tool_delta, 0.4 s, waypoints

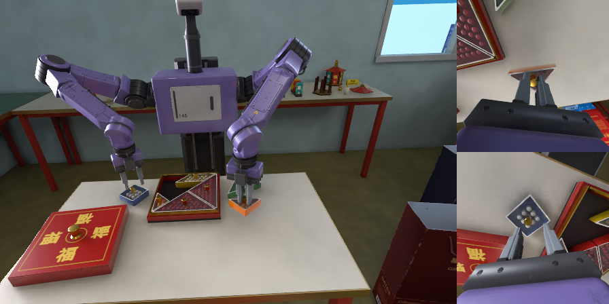R -356 529 754, 1 100 0, 86 -1 50, 42. L 37 490 606, 1 100 -1, 93 -1 -36, 16. Base. Camera 606, -1 48 88, 100 3 0

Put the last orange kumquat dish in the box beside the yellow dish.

R515492510501501500500 L556356499500500496484
